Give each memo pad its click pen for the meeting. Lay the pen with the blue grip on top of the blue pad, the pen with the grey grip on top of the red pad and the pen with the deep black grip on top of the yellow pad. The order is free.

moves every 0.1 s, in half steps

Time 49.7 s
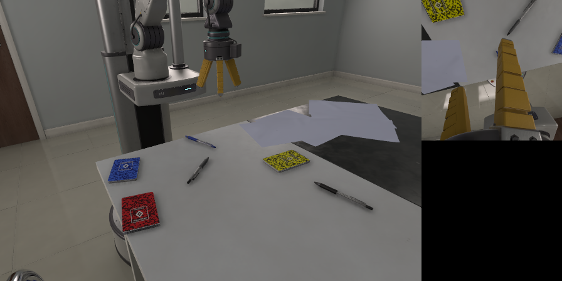C526 R507554455500600500414500450100e474447489

R499500499
R499504499
R499514499e500516500
R499530499e499532501
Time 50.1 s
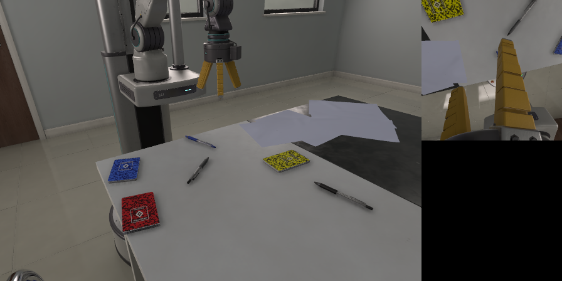C526 R507556455500600500414500450100e474448489

R499542499e500542500
R499552499e504546496
R497552500e504546496
R499544499e500542500
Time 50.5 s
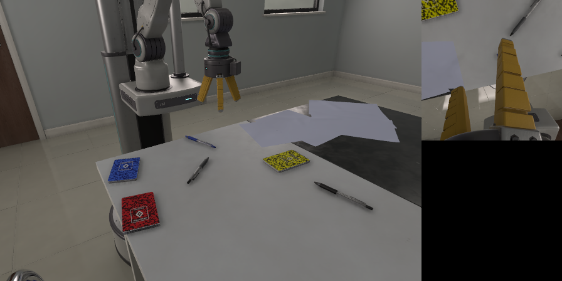C526 R507567455500600500414500450100e475458489

R500540500e499542501
R500542500e500542500
R499540499e500540500
R499538499e500540500
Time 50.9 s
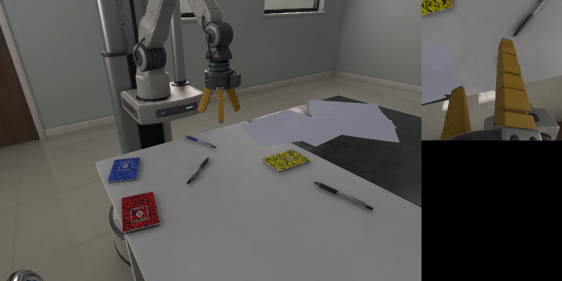C526 R507575455500600500414500449100e475467489

R499538499e499540501
R499538499e499540501
R499532499e496538504
R499520499e495526506
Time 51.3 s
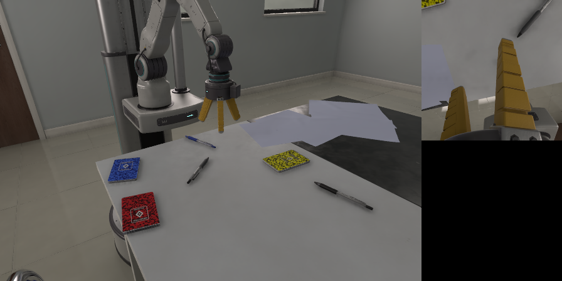C526 R507583455500600500414500450100e474475489

hold
hold
hold
hold
hold
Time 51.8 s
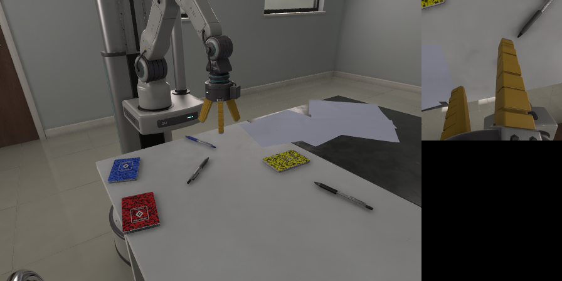C526 R507583454500600500414500450100e474477489

R481504509500494500460
R460508517500486500460
R442510525500480500460
R432514530500476500500
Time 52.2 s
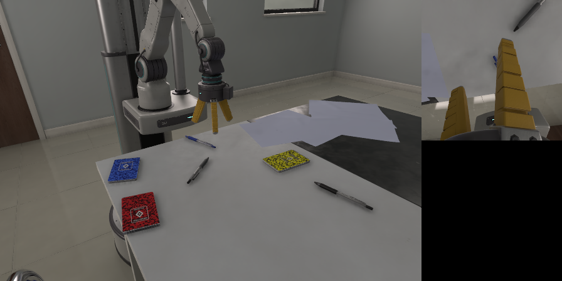C526 R499585458500600500419500442100e470474491

R426518533500474500500
R429522532501474501500
R444522525501478501500
R462518517500484500460
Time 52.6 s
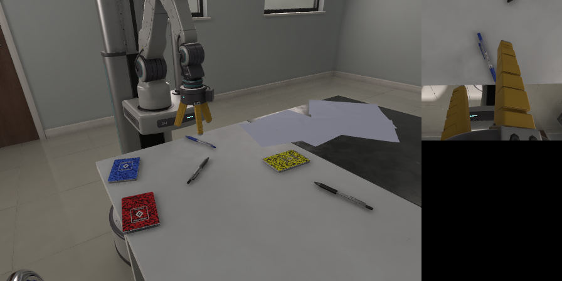C526 R485589465500600500431500428093e465472493

R480512506500492500460
R493504502501498501460
R500500500501500501464
hold
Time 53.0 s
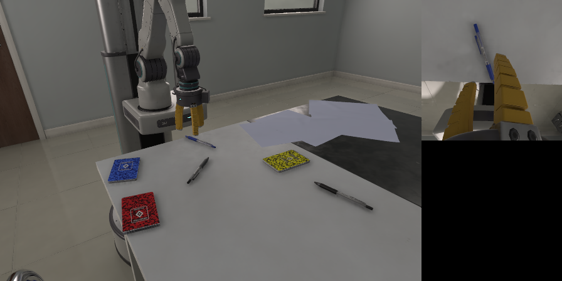C526 R483591466500600500434500425061e464472492

hold
hold
hold
hold
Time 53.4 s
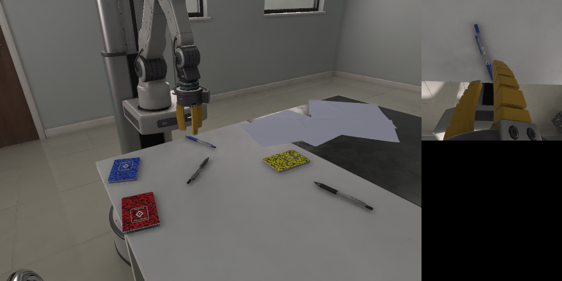C526 R483591466500600500434500425043e464472492

R499524499
R499546499500502500493
R499546499
R501532499500500500483
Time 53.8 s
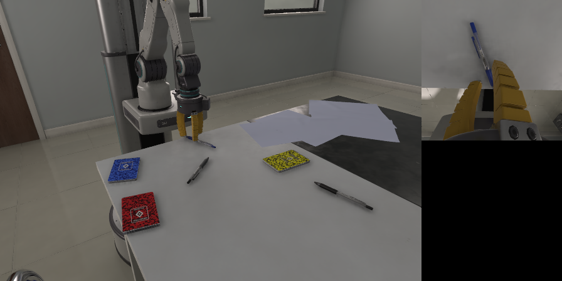C526 R483598466500600500433500426043e468476487

R500520500
R499512499
R499504499
hold
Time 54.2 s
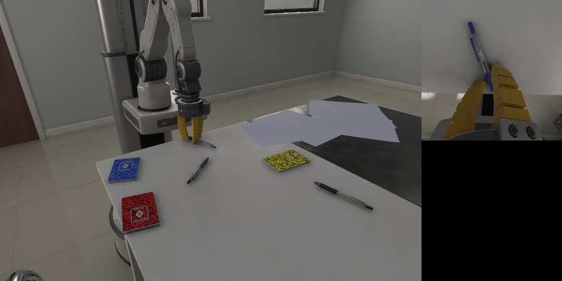C526 R483601466500600500433500426028e470477484

hold
R499504501500500500490
R499506501500500500490
R499506501500500500490
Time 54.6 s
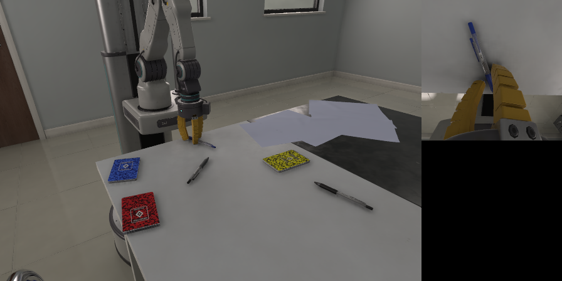C526 R483601466500600500433500426028e470477484

hold
R499506499501500501490
R499506499500500500488
R499506499500500500500
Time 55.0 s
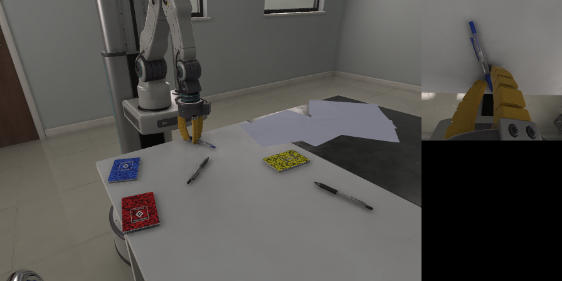C526 R483601466500600500433500425021e470478484

hold
hold
hold
hold
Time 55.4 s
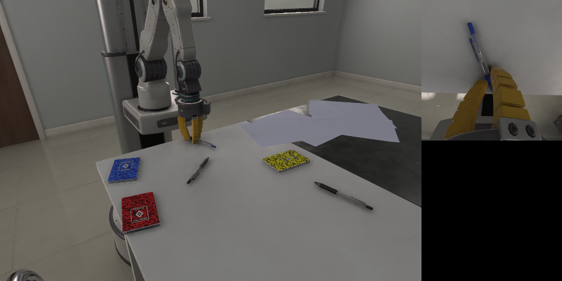C526 R483601466500600500433500425017e470478484

R499486499
R496466496500502500500
R480448484500510500500
R462442467500520500500
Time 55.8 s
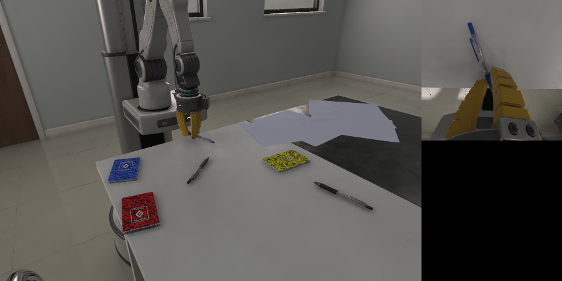C526 R481594465500600500431500428017e465474489

R443446453500526500495
R431456445500530500500
R425468439500530500500
R423480436500530500500
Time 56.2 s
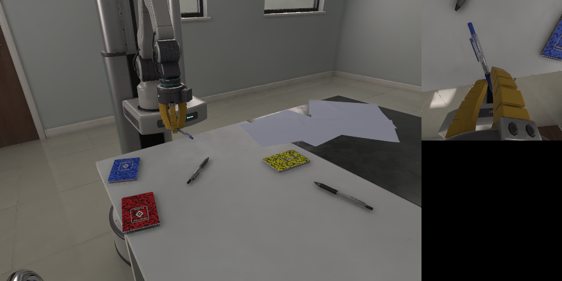C526 R468584453500600500417500444016e454470491

R421490435500530500500
R421498435500530500500
R421506435500530500500
R421516435500528500500
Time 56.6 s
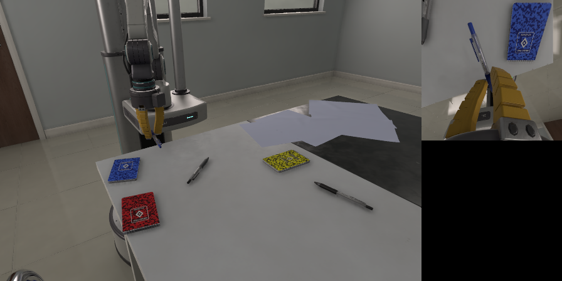C526 R450583440500600500407500464016e446473483

R424528438500528500500
R428536442500528500500
R444538454500524500500
R463534469497518500500
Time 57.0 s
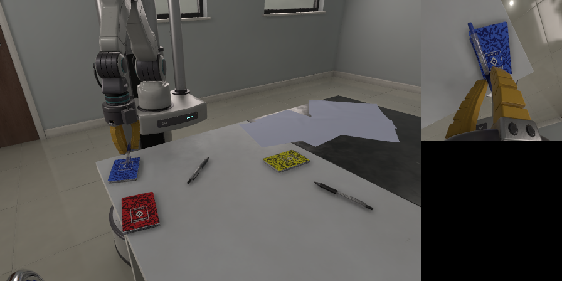C526 R435590428500600501402500483016e438480472

R484522485497510500500
hold
hold
R500500500
R500502500
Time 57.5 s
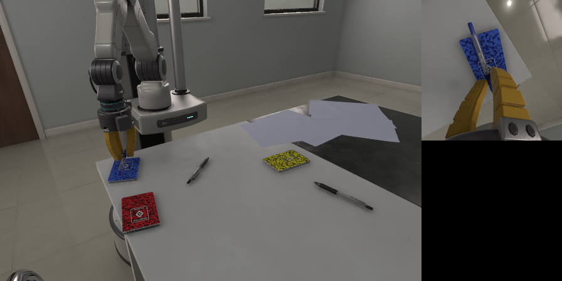C526 R433592426500600500401500487016e437482470

R500516500
R500530500
R501530499
R500520500500500500516
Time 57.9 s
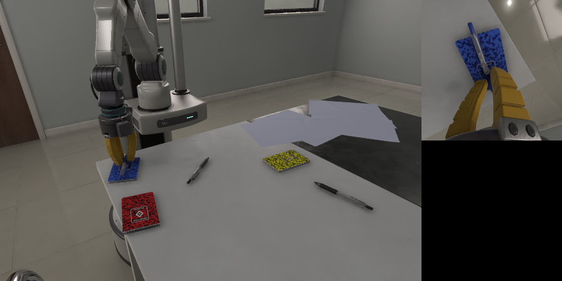C526 R433597426500600500401500487016e437484467

R500510500
hold
hold
hold
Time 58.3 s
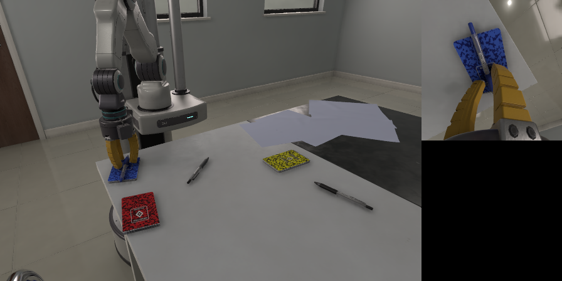C526 R433599426500600500401500487031e437485466

hold
hold
hold
R500482500500500500505
R506462500500502500511
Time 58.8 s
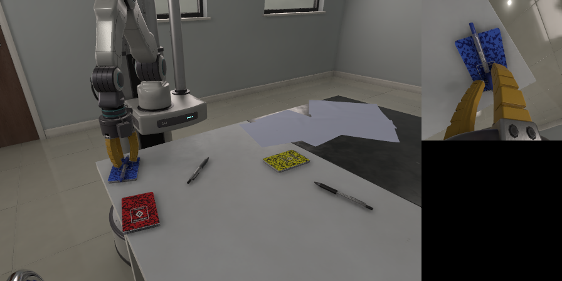C526 R433596426500600500401500487031e437484467

R530452497500510500500
R561454496500518500500
R586462495500522500500
R597472495500526500500
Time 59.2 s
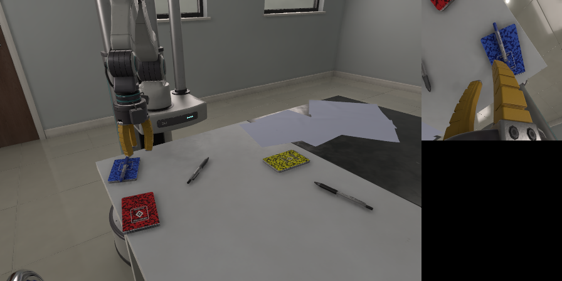C526 R448587425500600500400500501043e443480473

R602482496500526500500
R603490495500526500500
R603500495500528500500
R604506493500528500500
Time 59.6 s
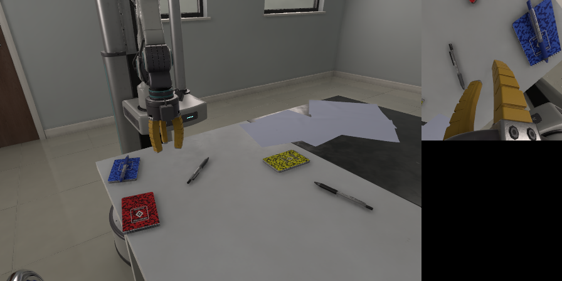C526 R470585424500600500402500521043e455481473

R603514495500526500500
R597522495500526500500
R578526496500520500500
R552524497500514500500
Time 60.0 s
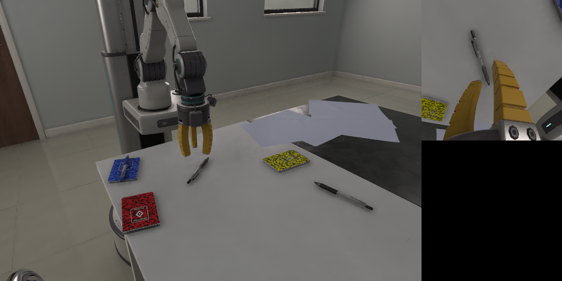C526 R489590423500600501407499537043e466486470

R525514499499508499500
hold
R499500499
R499500499500500500500
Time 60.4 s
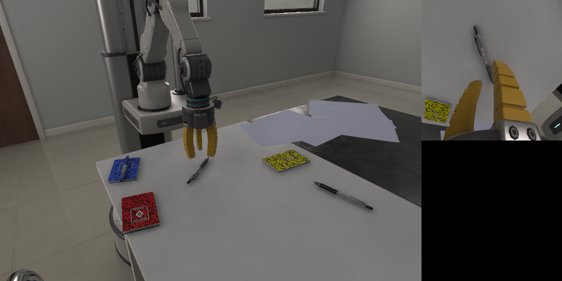C526 R491591423500600500408500540043e468488469

hold
R500504500
R500524500
R500544500500500500493
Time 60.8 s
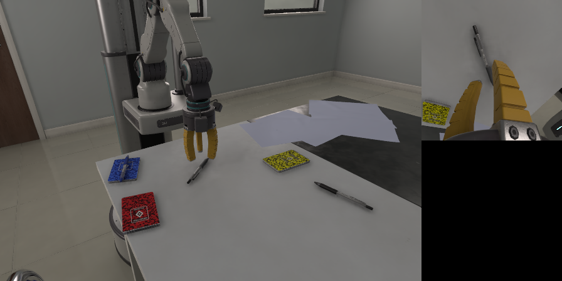C526 R491593423500600500408500540043e469489468

R500546500
R499534501500500500476
R497518500
R499508499500500500473
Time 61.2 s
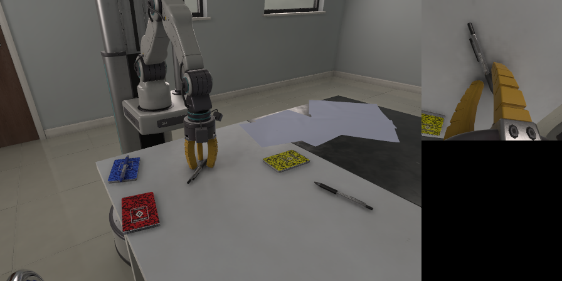C526 R491600423500600500408500540031e470493465

R499506499
R497506500
R497506500500500500490
hold
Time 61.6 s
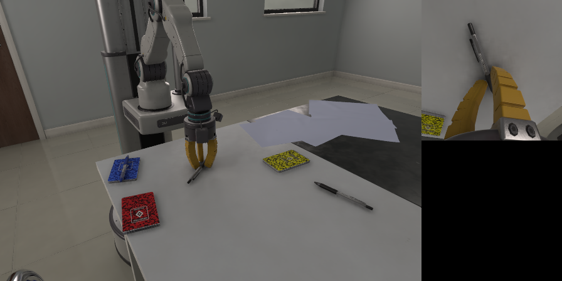C526 R492601423500600500408500540018e471493465

hold
hold
R497488500
R494468497500498500493
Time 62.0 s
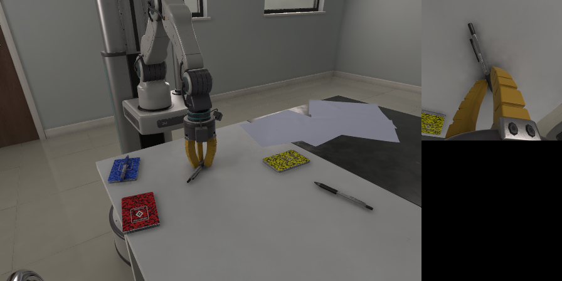C526 R491599423500600500408500540016e470492466

R482446481500488500500
R466434460500476500500
R447440440500468500500
R436452427500466500500
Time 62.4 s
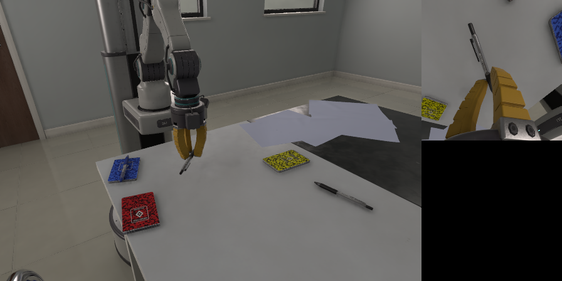C526 R483586413500600500402500522016e464489466

R429470421501466501500
R426484418500466500500
R425498417500466500500
R427510416500464500500
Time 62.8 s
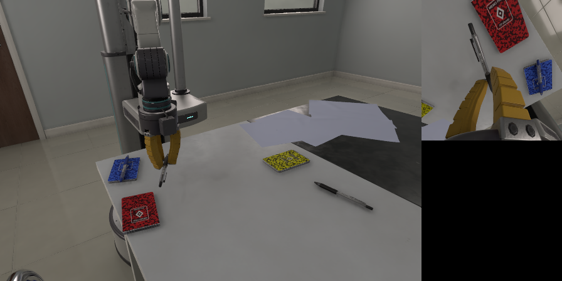C526 R467583396500600501400500496016e456496457

R429524418500464500500
R433534425499466499500
R450540442497474500500
R467536462497480500500
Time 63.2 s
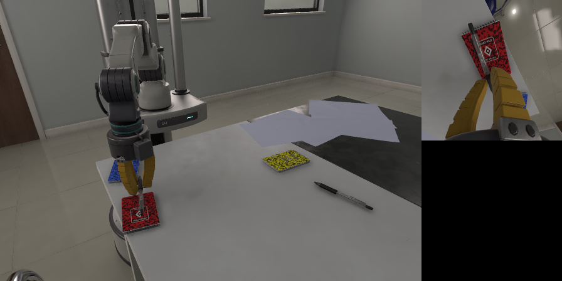C526 R455590382500600501403500476016e449513446

R485520481
R495506493
hold
hold
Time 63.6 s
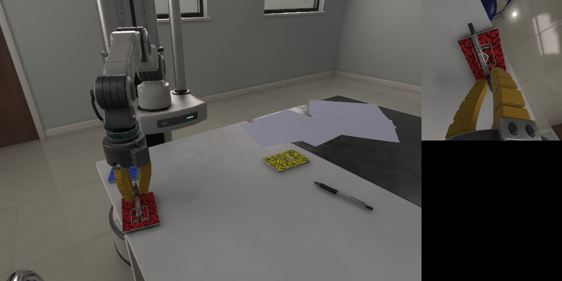C526 R453593380500600500404500471016e448517444

R501516501500500500500
R501530501
R501530501
R500518500500500500516
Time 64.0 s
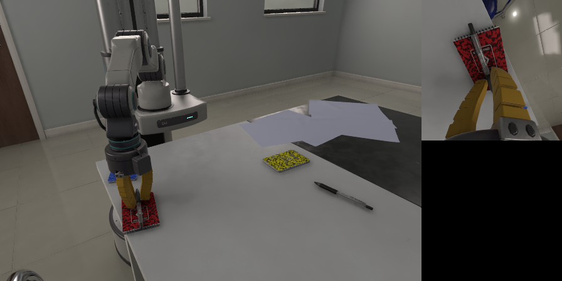C526 R453597380500600500404500471016e448519444

R499508501
hold
R500500500
hold
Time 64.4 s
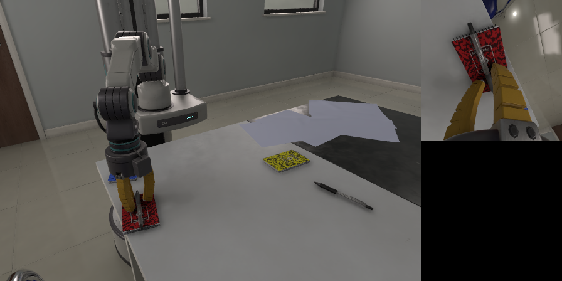C526 R453599380500600500404500471030e448520444

hold
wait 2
R500482500500500500505
R506464500497502500520
R535456503493510499500
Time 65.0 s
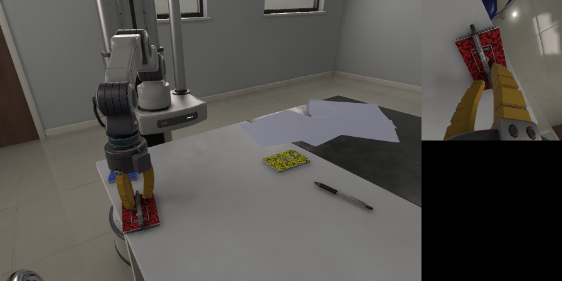C526 R454595380500600499404500472034e448518444

R571464506489518498500
R594470505483524495500
R602476505483528492500
R606480506483528489500
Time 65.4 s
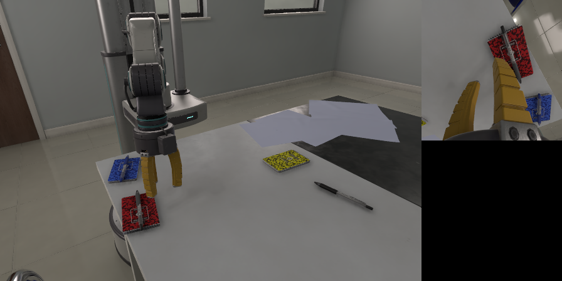C526 R472588381502599488401501488052e457508450

R609486506484528488500
R609488506484526485500
R612490506485526484500
R612492506487526482500
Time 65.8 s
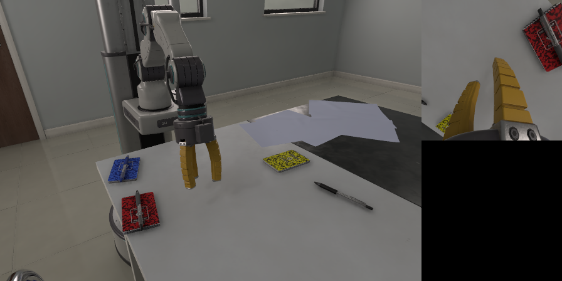C526 R495586381509597476401511508052e468505455

R611494507488526478500
R611496507489526476500
R613496507491524475500
R613500507492524473500
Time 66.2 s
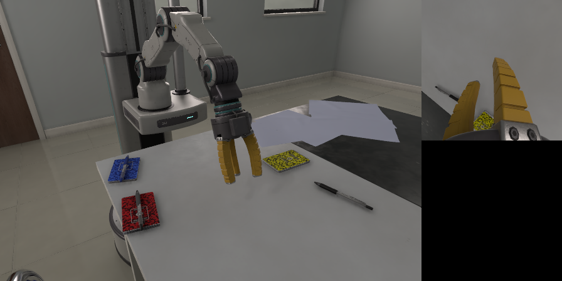C526 R519585382519592466407528525052e477506458

R611500507493524472500
R611500507495522470500
R611504507496522472500
R611506507497522470500
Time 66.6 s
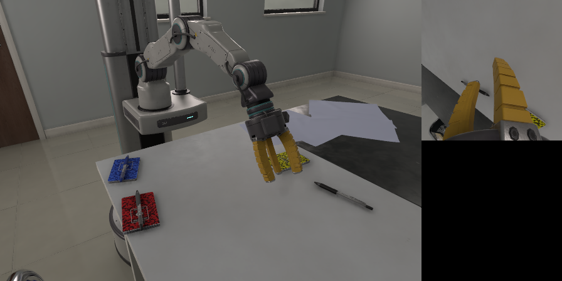C526 R540585383529586459419545537052e487513460

R611506507499520469500
R612508508500520467500
R606512509500518467500
R585512505500514473500
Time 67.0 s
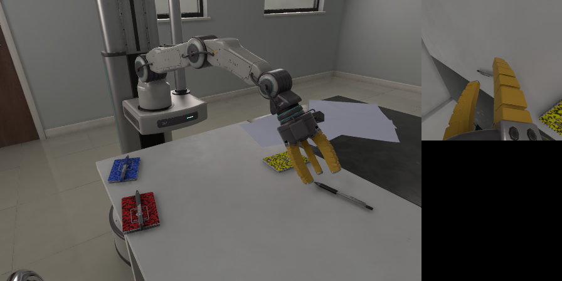C526 R567588385542577453440563550052e497528462

R560510503502510480500
R531506502
R510502501498502496500
hold
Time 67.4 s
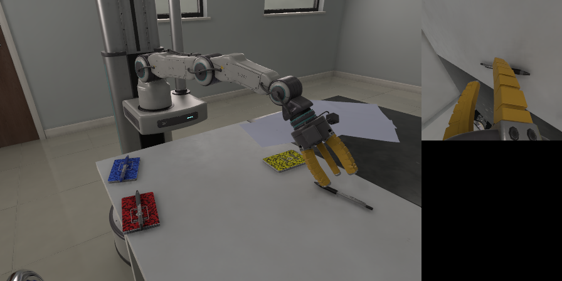C526 R575589385547574451449568553052e500538463

hold
R500506500500500500497
R499514499500500500496
R497522500
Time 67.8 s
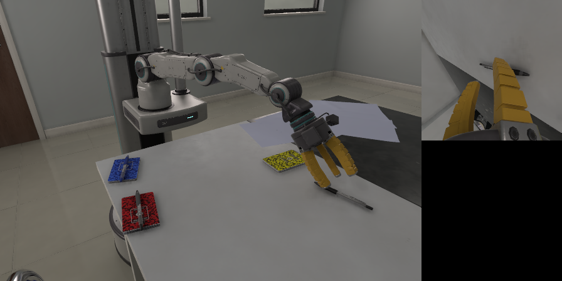C526 R575591385547574451449568553051e500539463

R497522500
R499522499
R499520499499500499481
R497514500
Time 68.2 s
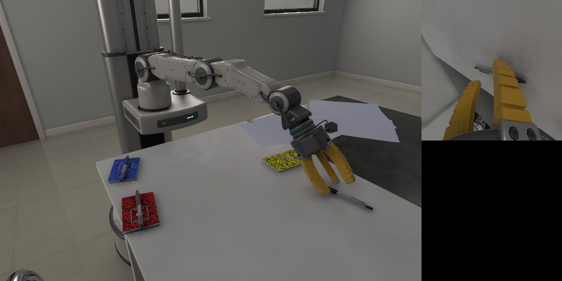C526 R575596385547573451449568553045e501542462

R497508500500500500473
R497508500
R497508500500500500482
R500504500
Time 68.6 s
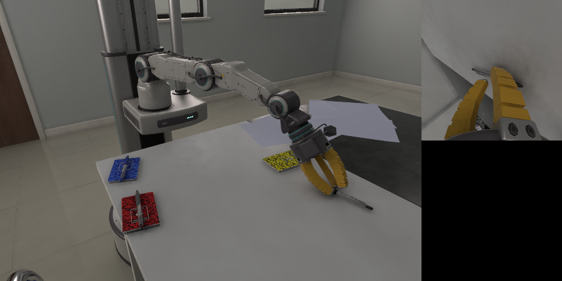C526 R575598385547573451449568553014e501543462

R500504500
hold
hold
R497504500500500500494
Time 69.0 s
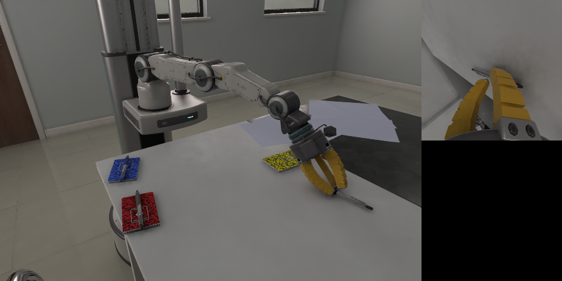C526 R575598385547573451449568553013e501544462

hold
R497502500
hold
hold
hold
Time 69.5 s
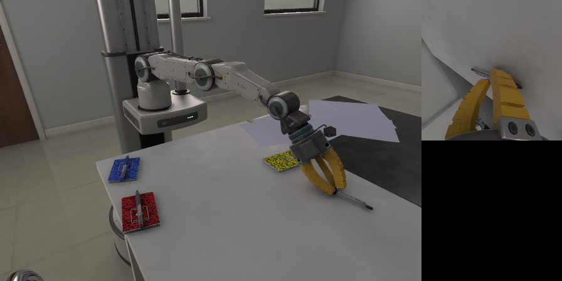C526 R575598385547573451449568552009e501543462

R492500500
R482500505
R471500508500502500500
R461502513501504501500
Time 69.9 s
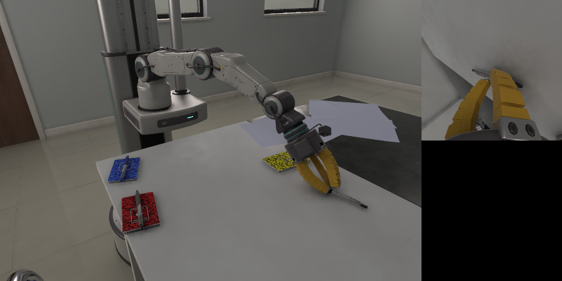C526 R571598387547573450450569553007e500534463

R451502517501504501500
R446502520501504501500
R443502521501504501500
R443502521501504501500
